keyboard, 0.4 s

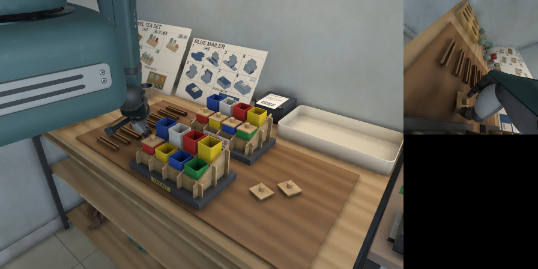R -161 462 752, 34 93 15, -41 0 91, 16, tips 15 25 124, 15 68 126, 6 43 74. Base. Camera 498, 0 51 86, 100 0 0

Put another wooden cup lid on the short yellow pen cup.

> x10 thumb 0 6 0 index 0 -7 0
